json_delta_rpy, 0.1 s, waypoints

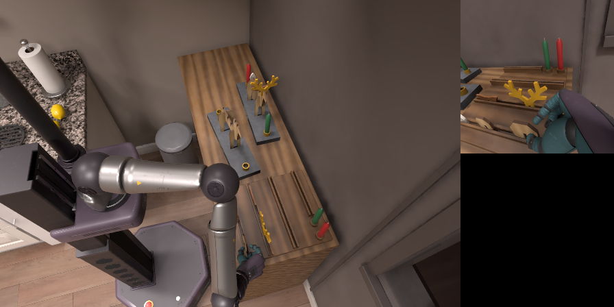R 445 -195 72, -3 72 -69, 100 4 0, 7, tips 15 31 124, 15 63 125, 6 43 75, -10 40 66, -21 39 60. Base. Camera 364 -481 1142, 8 54 -84, 98 -21 -4

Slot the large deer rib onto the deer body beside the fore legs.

{"arm": {"position": {"x": 0.1, "y": 5.6, "z": -8.6}, "rotation": {"roll": 0.1, "pitch": 0.0, "yaw": -0.2}, "thumb": {"thumb_x": -0.1, "thumb_y": -0.2, "thumb_z": 0.0}, "index": {"index_x": -0.4, "index_y": 0.0, "index_z": -0.2}, "middle": {"middle_x": 0.0, "middle_y": 0.0, "middle_z": 0.1}, "ring": {"ring_x": -0.2, "ring_y": 0.5, "ring_z": -1.0}, "little": {"little_x": 0.1, "little_y": 0.1, "little_z": -0.8}}, "base": {"forward": -0.2, "left": 1.0, "turn_left": 0.0}}
